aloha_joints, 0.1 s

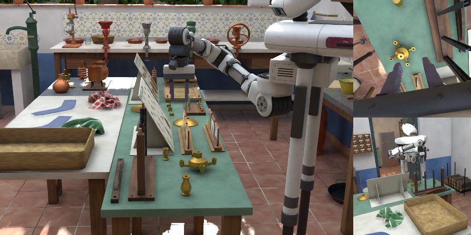R joints 37 107 -60 119 -57 105 -24, 548 166 307, -3 2 -100, 90 43 -2, 40. Torso joints 569. Base. Camera -144 1582 690, 43 -86 -28, -89 -45 1
[0.645, 1.873, -1.048, 2.069, -1.003, 1.832, -0.418, 0.36, 0.569, 0.000, 0.000, 0.000]

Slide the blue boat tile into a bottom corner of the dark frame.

[0.762, 1.871, -1.100, 2.039, -1.055, 1.822, -0.610, 0.36, 0.568, 0.000, 0.000, 0.000]
